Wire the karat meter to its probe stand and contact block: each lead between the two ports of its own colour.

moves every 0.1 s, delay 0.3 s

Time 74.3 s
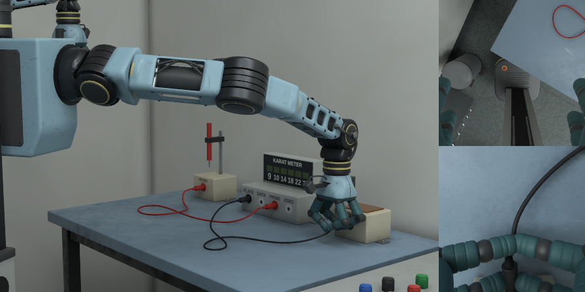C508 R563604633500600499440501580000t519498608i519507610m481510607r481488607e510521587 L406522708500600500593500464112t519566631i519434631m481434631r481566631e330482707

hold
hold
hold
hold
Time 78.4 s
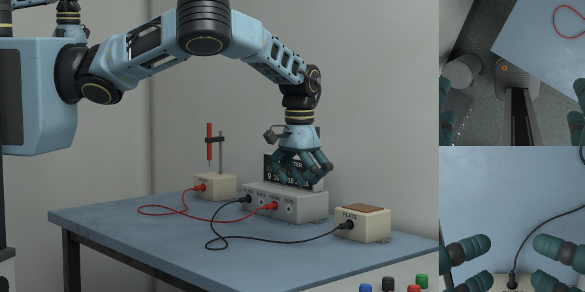C508 R540574615501600500438500579032t519476609i519524609m481524609r481476609e492491562 L406522708500600500593500464112t519566631i519434631m481434631r481566631e330482707

hold
hold
hold
hold
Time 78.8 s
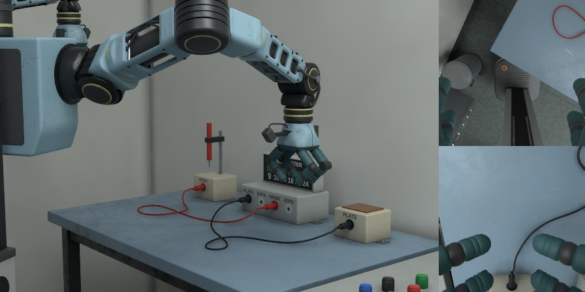C508 R540573615500600500438500579032t519476609i519524609m481524609r481476609e492491561 L406522708500600500593500464112t519566631i519434631m481434631r481566631e330482707

hold
hold
hold
hold
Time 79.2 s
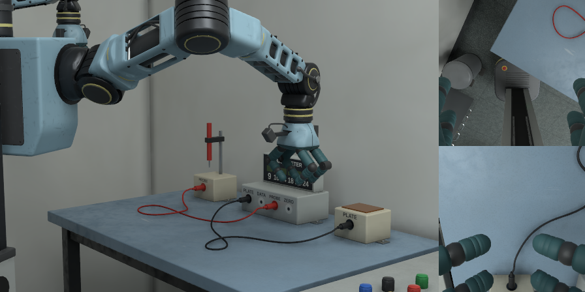C508 R540573615500600500438500579032t519476609i519524609m481524609r481476609e492491562 L406522708500600500593500464112t519566631i519434631m481434631r481566631e330482707

done
